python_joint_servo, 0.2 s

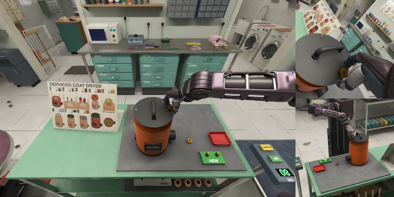R joints 118 54 -119 122 71 -52 55, 481 -137 282, -1 0 -100, 93 37 -1, 34, tips 12 15 104, 20 62 105, 5 62 105, -8 34 53, -18 33 48. Torso joints 744. Base. Camera 134 -9 653, 75 -6 -66, -8 -100 0
arm.servo_j([2.052, 0.939, -2.078, 2.130, 1.232, -0.901, 0.956])
arm.gripper.move(0.034)
arm.move_thumb(0.012, 0.015, 0.104)
arm.move_index(0.020, 0.062, 0.105)
arm.move_middle(0.005, 0.062, 0.105)
arm.move_ring(-0.008, 0.034, 0.053)
arm.move_little(-0.018, 0.033, 0.048)
torso.move(0.744)
base.move(0.000, 0.000, 0.000)

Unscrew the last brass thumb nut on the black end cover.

arm.servo_j([2.060, 0.795, -2.077, 2.179, 1.097, -1.226, 1.615])
arm.move_thumb(0.013, 0.015, 0.104)
arm.move_ring(-0.008, 0.034, 0.055)
torso.move(0.743)
